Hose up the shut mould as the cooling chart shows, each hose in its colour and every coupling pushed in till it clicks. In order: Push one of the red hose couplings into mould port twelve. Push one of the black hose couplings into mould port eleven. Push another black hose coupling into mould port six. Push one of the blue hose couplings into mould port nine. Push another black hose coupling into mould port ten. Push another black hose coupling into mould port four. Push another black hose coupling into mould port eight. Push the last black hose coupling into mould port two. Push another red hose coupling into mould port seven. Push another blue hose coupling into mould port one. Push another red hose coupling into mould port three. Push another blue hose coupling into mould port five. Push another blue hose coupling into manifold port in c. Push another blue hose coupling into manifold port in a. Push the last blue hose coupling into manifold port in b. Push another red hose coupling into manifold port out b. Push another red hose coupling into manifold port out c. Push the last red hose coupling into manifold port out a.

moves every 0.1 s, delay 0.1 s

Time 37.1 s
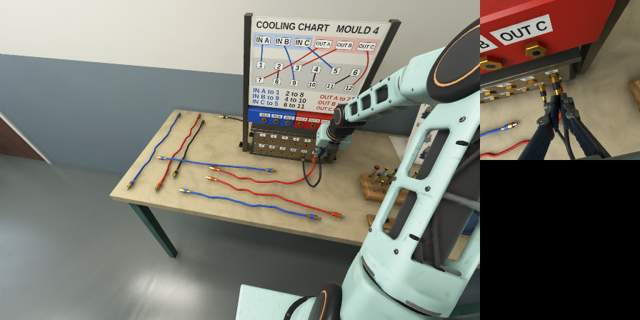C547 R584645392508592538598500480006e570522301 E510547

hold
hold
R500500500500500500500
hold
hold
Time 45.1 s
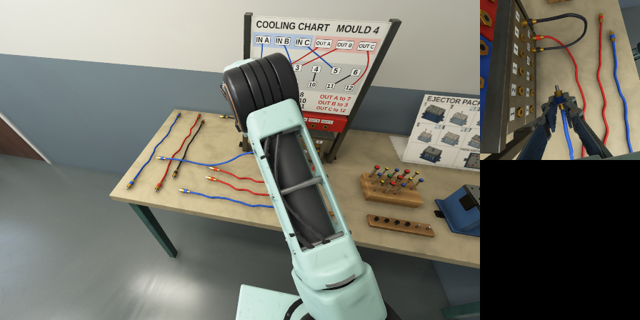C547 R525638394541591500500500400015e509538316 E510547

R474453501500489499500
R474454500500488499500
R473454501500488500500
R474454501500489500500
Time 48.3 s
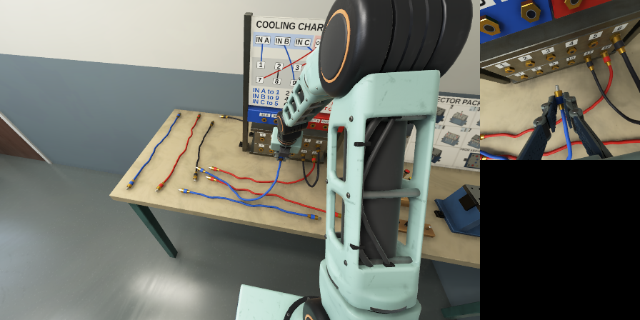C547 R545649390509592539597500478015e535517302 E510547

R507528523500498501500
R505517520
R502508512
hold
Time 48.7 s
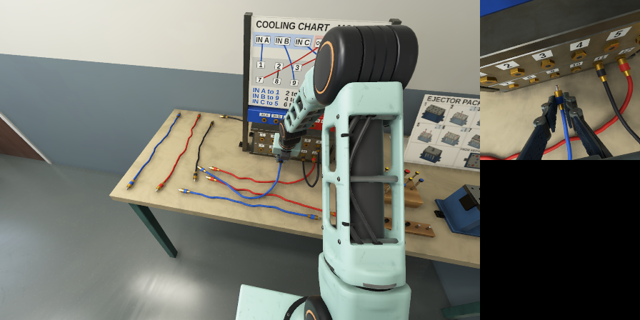C547 R548660399508592539598500480015e540528314 E510547

hold
hold
hold
hold
R501499504
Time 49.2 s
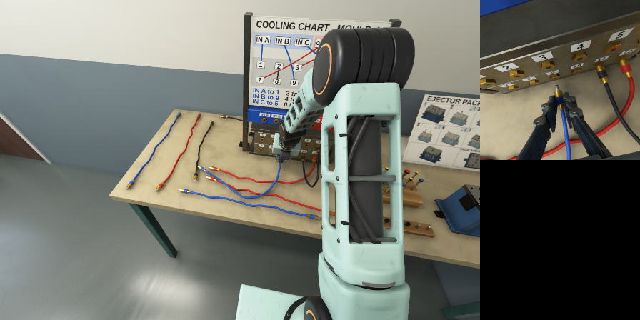C547 R548660399508591540598500480015e540528315 E510547

R503499508500499500500
R503500509
R502500510
R502499511501500500500
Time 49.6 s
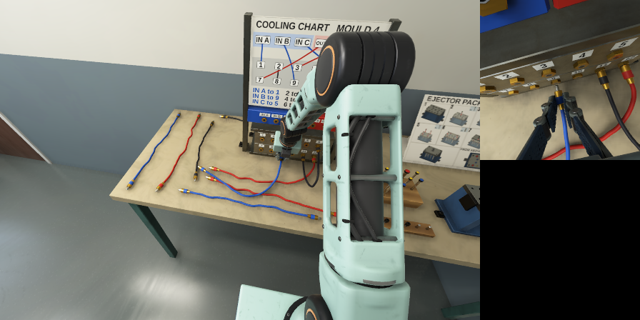C547 R549660402507592540598500481015e541529316 E510547

R502498513503500500500
R502497515504500500500
R502496518505500499500
R502495522506500499500
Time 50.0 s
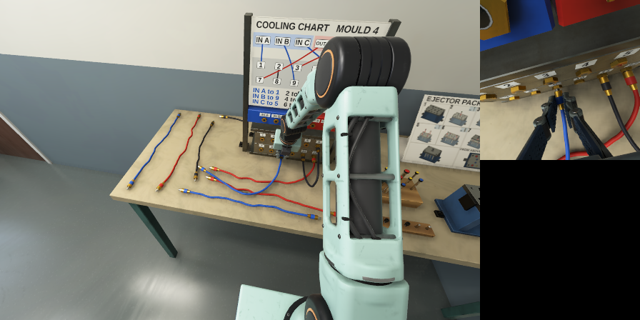C547 R550660406507591540598501481015e542531318 E510547

R503494524506500500500
R502493524
R502493525508499500500
R502493524
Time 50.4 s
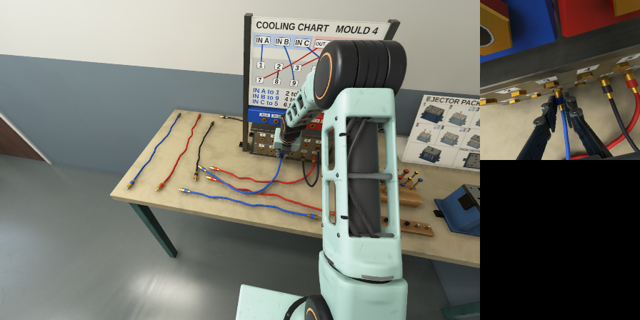C547 R550660408508591540598501480015e542533320 E510547

R502493522507500500500
R501495516504500500500
R501497510502500499500
R500498504501499499500
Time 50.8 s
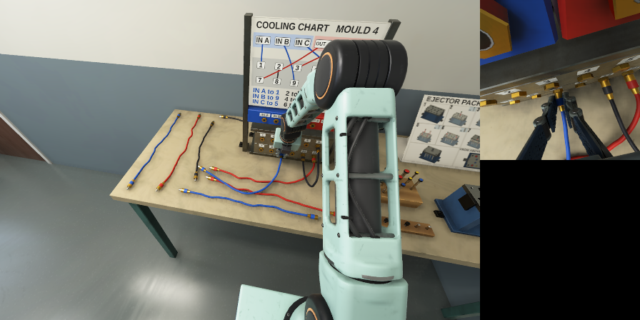C547 R550660407508591540598501480015e543532319 E510547

R500500499499499500500
R500500498
hold
hold
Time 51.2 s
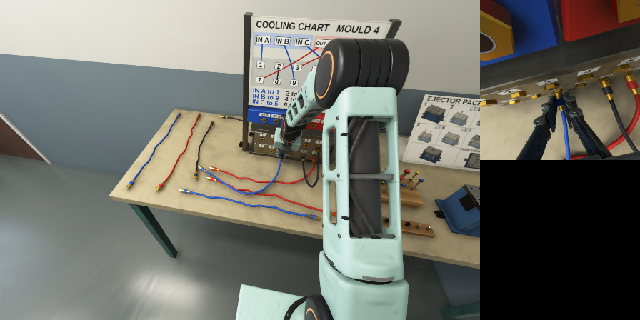C547 R550660406507592540598500481015e542532318 E510547

R500500498499500500510
hold
hold
hold
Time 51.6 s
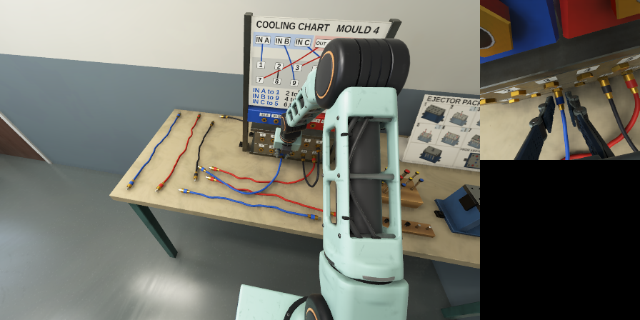C547 R550660406507592539598500481025e543532318 E510547

R499494494
R497483483
R495478473501504500500
R496481469500510500500
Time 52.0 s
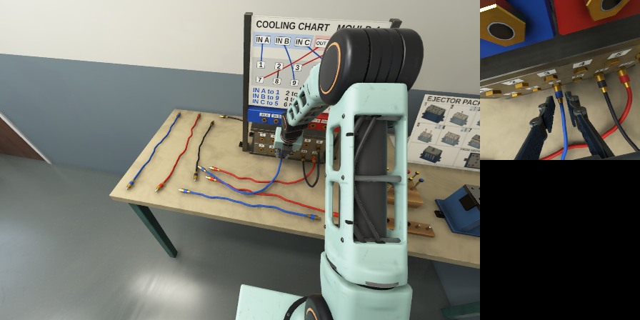C547 R549655401508592539598500480025e542528315 E510547

R497488472499515500500
R498493478499518500500
R499496482499519500505
R500497484499518500500
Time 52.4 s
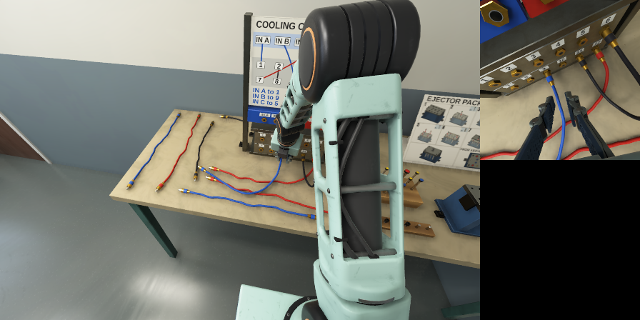C547 R548650390516592537591501458025e531521306 E510547

R500497484500518499500
R499497484500519499500
R499498485500519500500e480501493
R500498485500518500500
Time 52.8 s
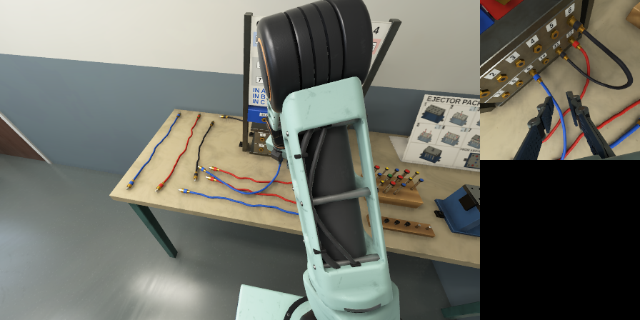C547 R548649383526592531576501435030e519521302 E510547

R500498484499518500500
R499499483499518500500
R499499484500518499500
R500499484500519499500
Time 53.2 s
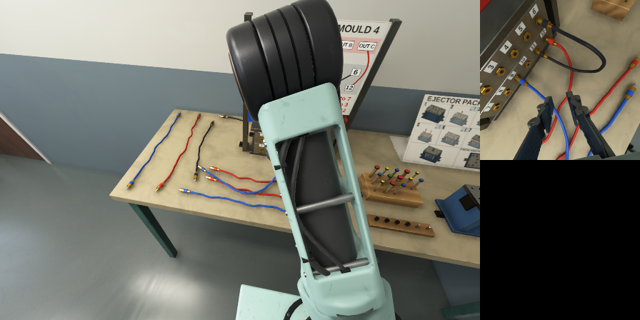C547 R548648376533592522555501417030e512521300 E510547

R499499484499518500500
R500499484499518500500
R500499484500518500500
R499499484500518500500
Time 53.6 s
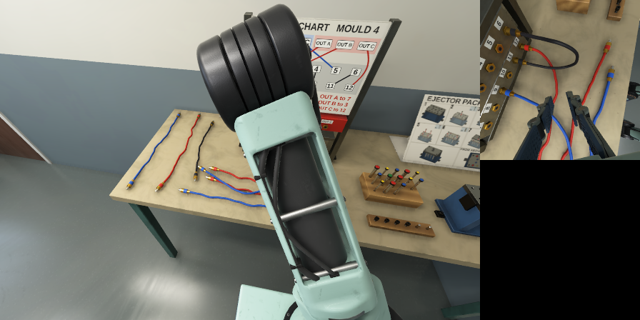C547 R547647369538592512530500405030e506523298 E510547

R499499484500518500500
R500499484500518500500
R499500484499518500500
R500499484499518500500
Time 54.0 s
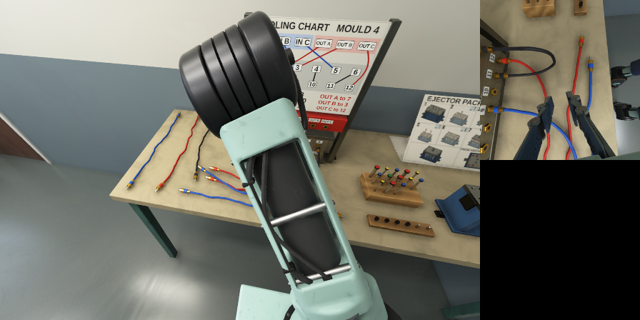C547 R547647362540592502503501400030e502524297 E510547

R499499484500518500500
R499499484500519500500
R499499484499518500500
R500499484499518500500
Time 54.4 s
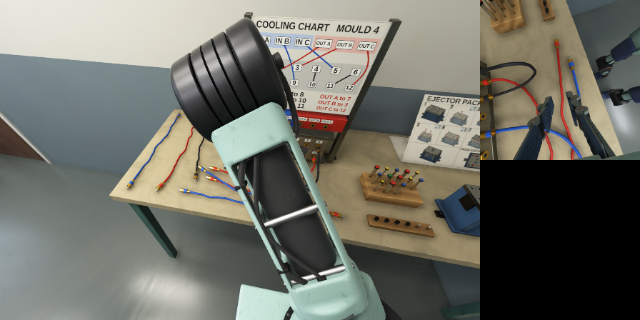C547 R547646355539592490475500403030e500525297 E510547

R500499484500518500500
R499499484500518500500
R499499484500518500500
R499499483499519500500
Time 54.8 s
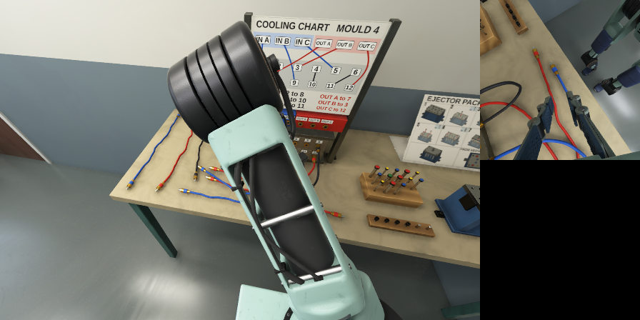C547 R546646348535592480449500414030e499526297 E510547

R499499483499519500500
R499499484500518500500
R499499484500518500500
R499498484500518500500
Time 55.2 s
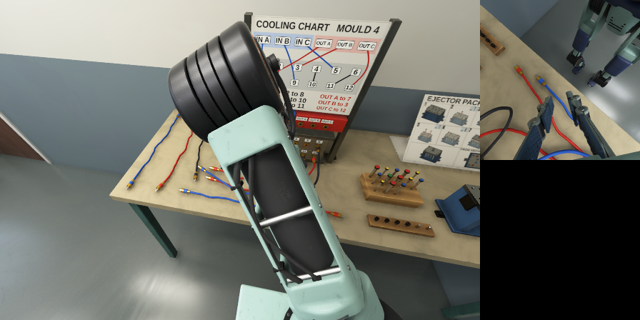C547 R546645340528592471427500431030e499526297 E510547

R499499485499518500500
R499499484499518500500
R499499484500518500500
R499498484500519500500
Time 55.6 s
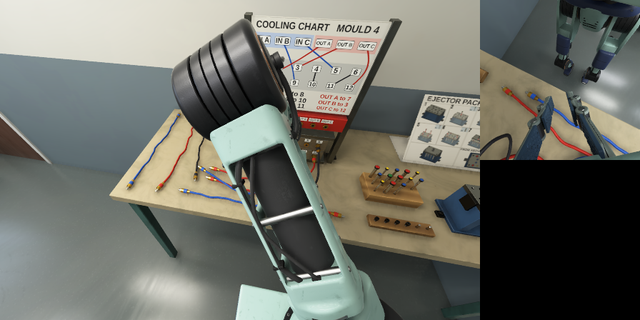C547 R545645333519591464411500454030e500526298 E510547

R500499484500518500500
R499499483500518500500
R498498479499517501500
R498498474499514501500
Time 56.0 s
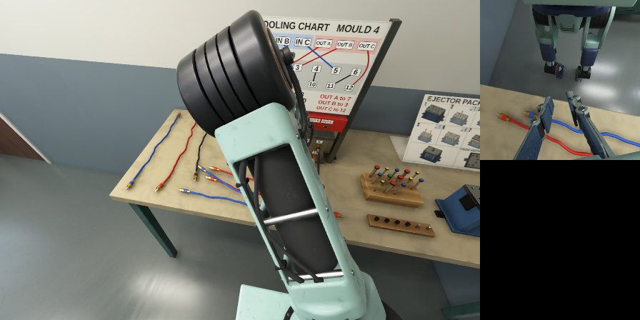C547 R545644326508592461402500480030e502524297 E510547

R499499478500509500500
R500499489
hold
hold
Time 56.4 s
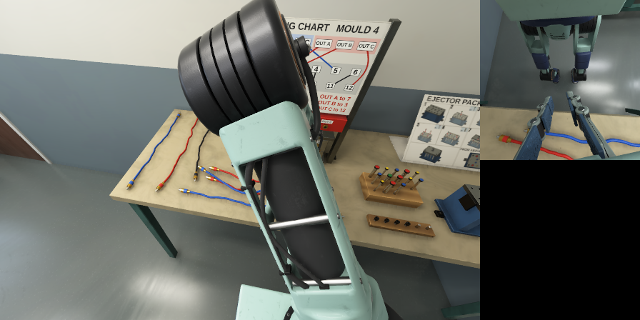C547 R544643319503592460400500491030e504521294 E510547

R500500500
B501501500
B502503500
B503506500
B504509500
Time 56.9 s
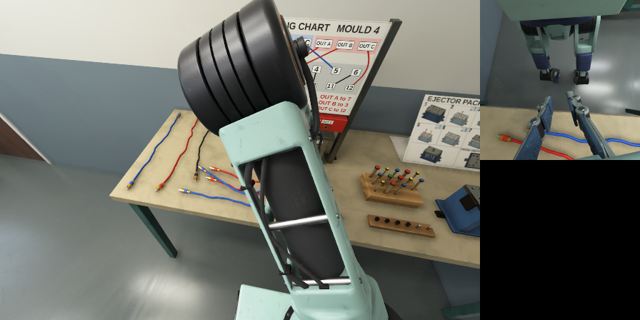C547 R544643319503591460400500491030e503521294 E510547

B506513499
B508516499
B509519499
B510521500
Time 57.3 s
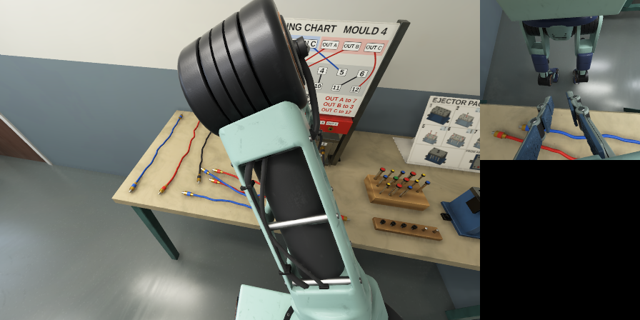C547 R544643319503591460400500491030e503521294 E510547

B511523499
B512526499
B513529499
B515531499
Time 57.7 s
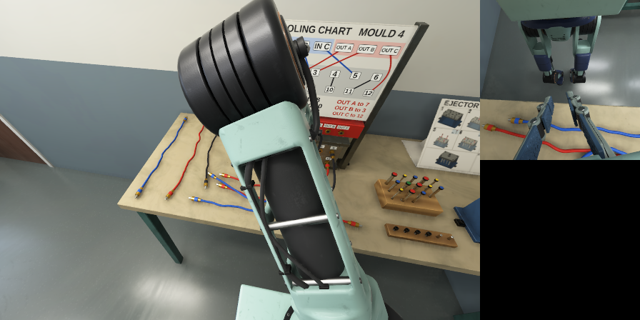C547 R544644319503591460400500491030e503521294 E510547

B516533499
B516534499
B517536499
B517537498
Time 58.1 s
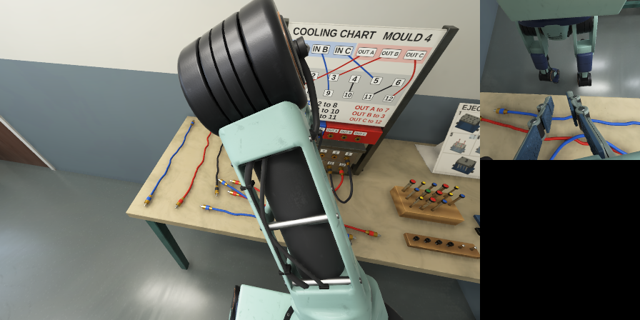C547 R544644319503591460400500491030e503521293 E510547

B518538498
B518538499
B518538499
B518539498
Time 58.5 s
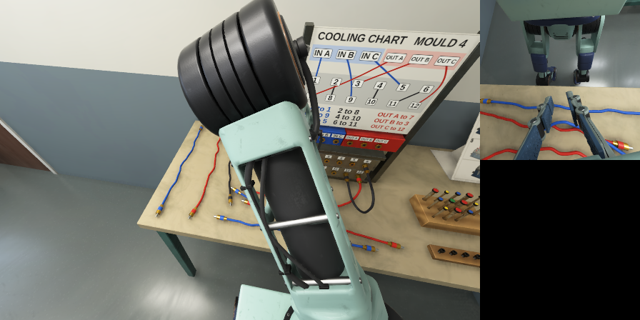C547 R544643319503591460400500491030e504521294 E510547

B519539498
B519539499
B518538499
B517537499
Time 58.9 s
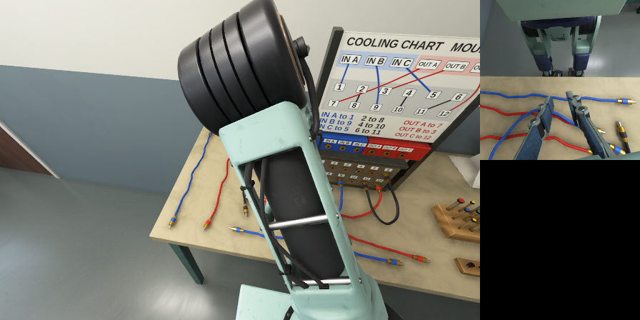C547 R544644319504591460400500491030e504521293 E510547

B516535499
B516534499
B515532498
B515531498
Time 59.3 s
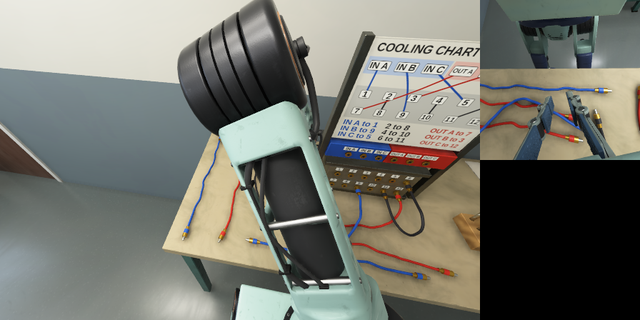C547 R544643319504591460400500491030e503521294 E510547

B514529499
B512526499
B511523499
B510520499
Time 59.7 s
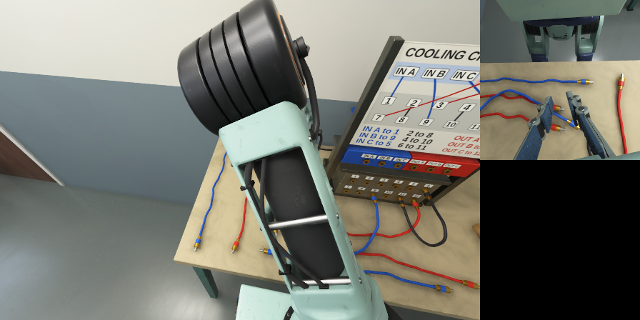C547 R544644319504591460400500491030e504521293 E510547

B508518500
B507516500
B506512500
B504509499
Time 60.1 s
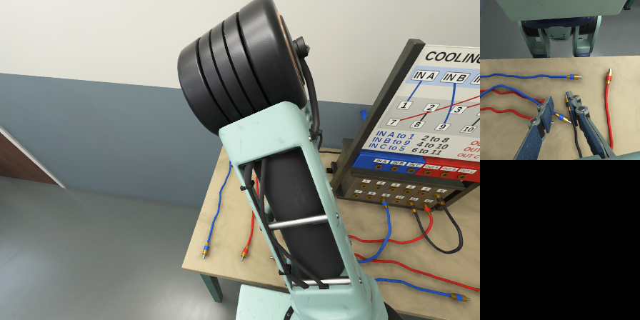C547 R544643319504591460400500491030e504521294 E510547

B502506499
hold
hold
hold
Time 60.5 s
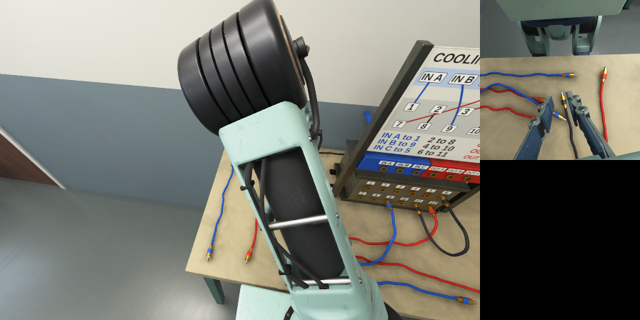C547 R544643319504591460400500491030e504521294 E510547

E495501
E475505
E448509
E428513
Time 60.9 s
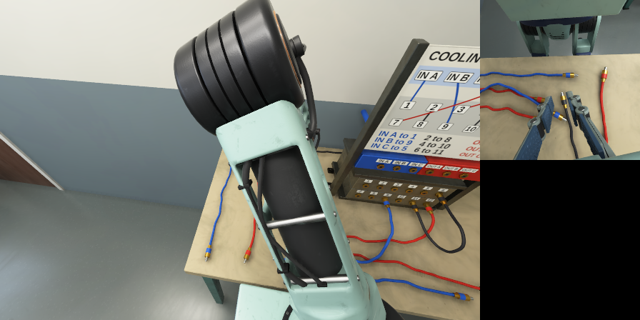C547 R542643320505591460401500488030e502521294 E509547

E430512
E452509
hold
hold
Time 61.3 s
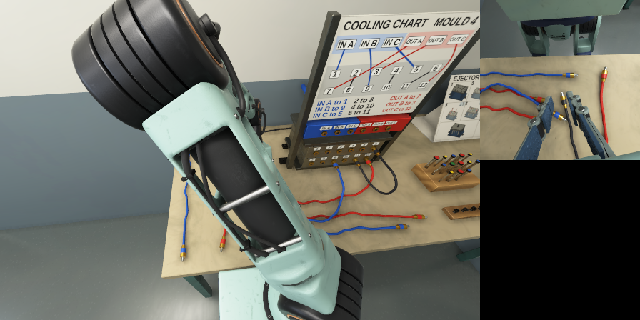C550 R515642328516591463408500461030e484520292 E493550

hold
hold
hold
hold
R499514502
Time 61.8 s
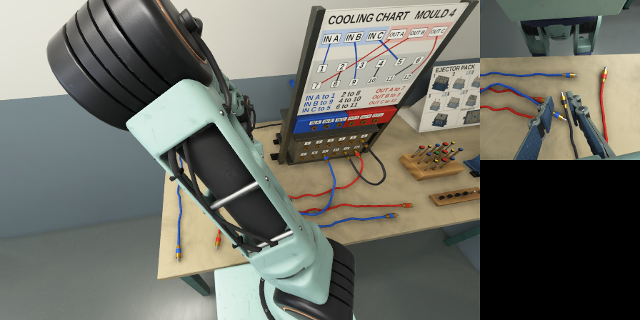C550 R512642329517591463409500458030e482520291 E491550

R499529504499500499500
R498533504
R498527503
R499515502
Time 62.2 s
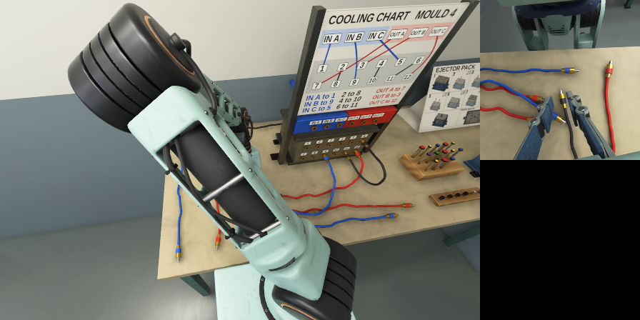C550 R511653330518591462409500458030e477526297 E491550

hold
R500500500
R500500500500500500500
R500500500
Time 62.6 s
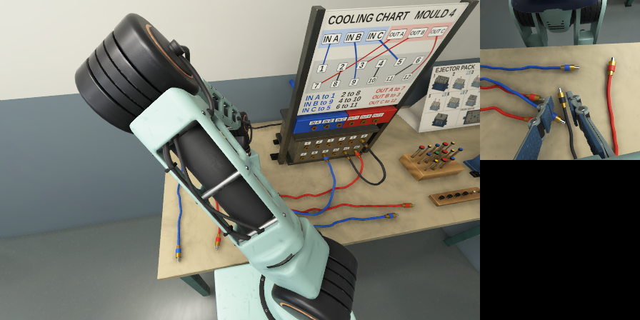C550 R511656330518591462409500458030e476529300 E491550

R500502500
R500513500
R500524500
R500525500
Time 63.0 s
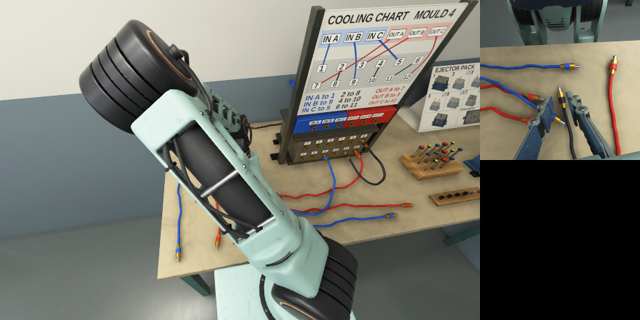C550 R511660330518591462409500458030e475531302 E491550

R500519500
R500510500
hold
R500500500
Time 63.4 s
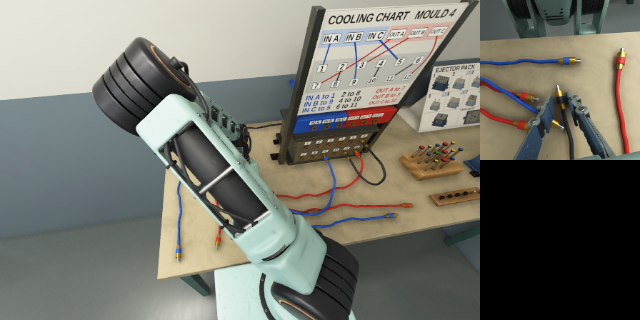C550 R511667330518591462409500458030e473536306 E491550

R500500500500501500470
hold
hold
hold
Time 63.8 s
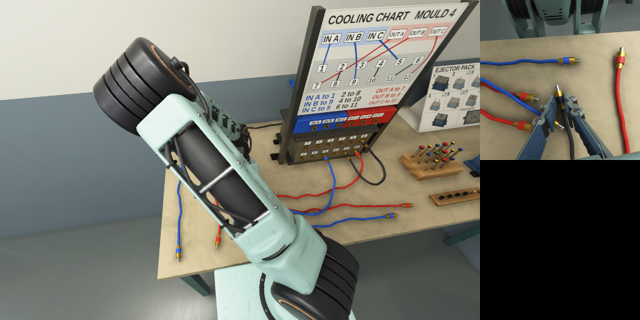C550 R511667330517591462409500459016e473536306 E491550

hold
hold
hold
hold
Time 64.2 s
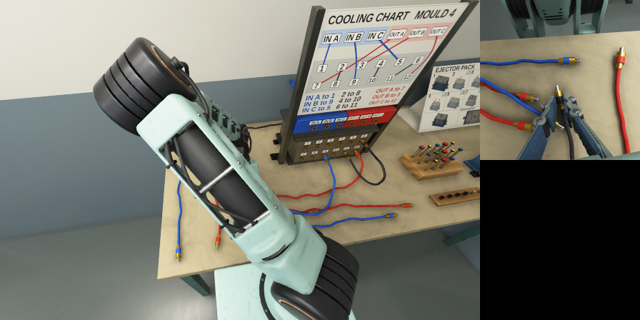C550 R511667330517591462409500459015e473536306 E491550

hold
hold
R500500499
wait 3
R501483501500499500500
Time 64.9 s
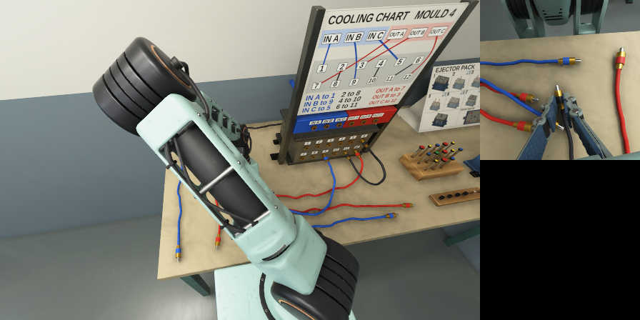C550 R511667330517591462409500459015e473536306 E491550

R503465503500498500500
R508456507500494500500
R513455512500489500500
R515460515499485500500
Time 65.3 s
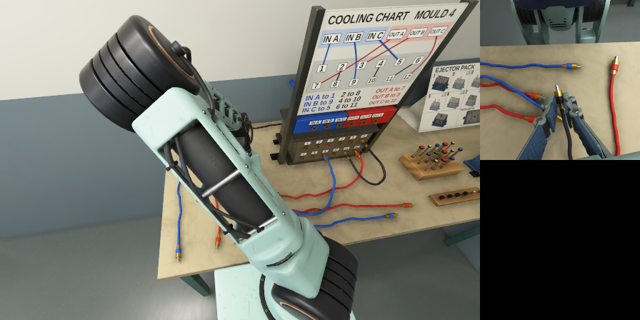C550 R513654332519591463411500455015e477528300 E491550

R515467515499482500500
R515473515500481499500
R516475515500481499500
R517477516500481499500
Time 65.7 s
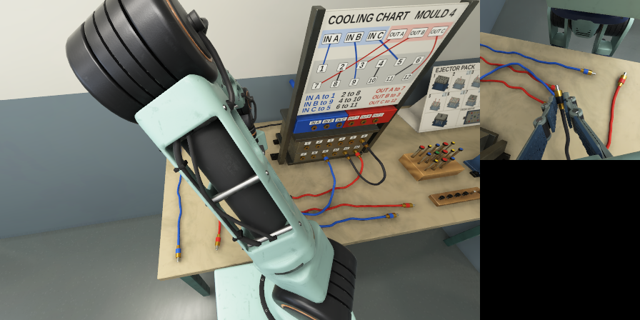C550 R519639338527591469425500434015e483520294 E491550

R518480517500481500500
R521485517500481500500
R524490517500481500500
R526498516500482500500
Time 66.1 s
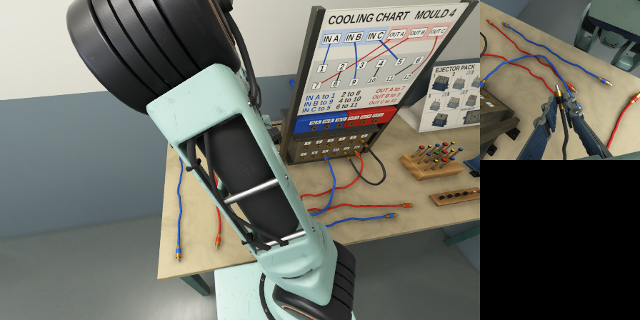C550 R527631345535591478447500415015e489515291 E491550

R526507514501482499500
R525514511501481499500
R523519509501481500500
R521522507500481500500
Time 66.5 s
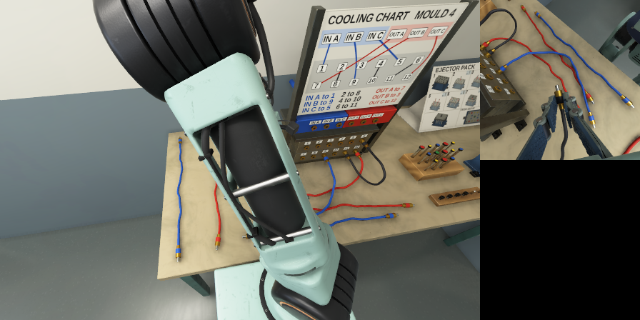C550 R539633351540591488472500404015e493514293 E491550

R521522506500482500500
R522521506501482500500
R524519505501481500500
R526517505500481500500
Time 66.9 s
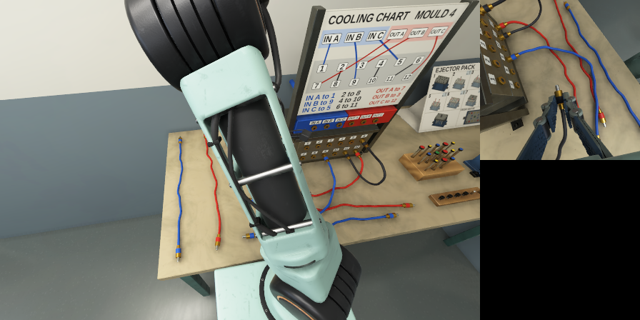C550 R548643354541591500500500400015e495515298 E491550

R527514505500482501500
R528511505501482501500
R529508504501481500500
R530505504500481500500
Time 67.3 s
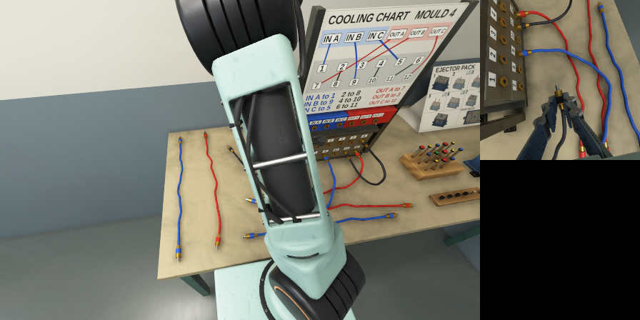C550 R560649356539591511528500404015e504515304 E491550

R531503504500481500500
R532500503500482500500
R531499502500482500500
R529498503500483500500
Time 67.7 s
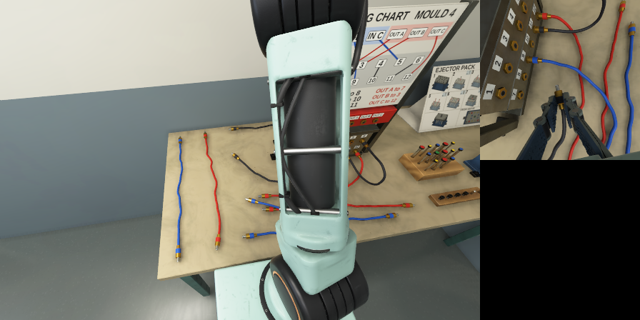C550 R574651358534591522554500416015e520512307 E491550

R528497502500484500500
R526497502500485500500
R524497501501486500500
R523497501500487500500
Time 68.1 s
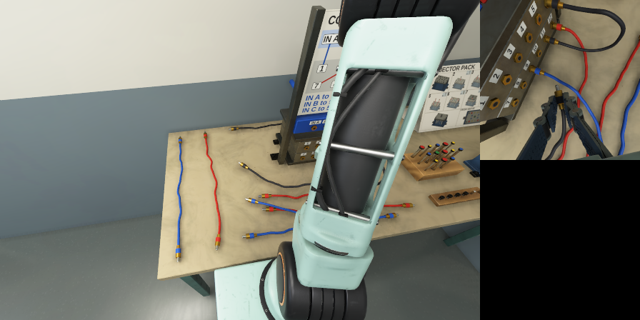C550 R586650359528591530574500432015e539510304 E491550

R522497501500488500500
R522498501500488500500
R522498501500488500500
R523498501500487500500
